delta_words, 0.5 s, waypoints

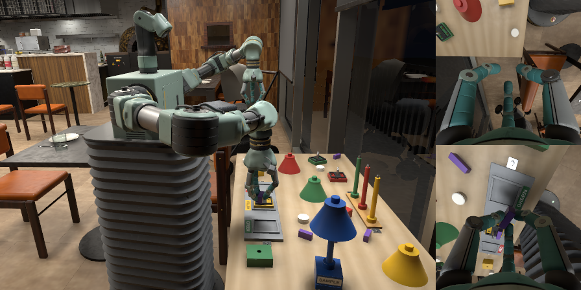R 114 443 837, 1 100 0, -95 1 31, 18, tips 0 -15 148, 15 10 148, -15 10 147. L 153 270 1419, 0 100 0, -90 0 -44, 33, tips 0 24 147, 21 -12 147, -21 -12 147. Base. Camera 559, -1 32 95, 100 3 0

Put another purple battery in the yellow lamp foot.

R right 48 down 18 away 105 ccw 12 close 15t500510496i497493497m504494498 L away 1 open 1t500501500i500500500m500500500
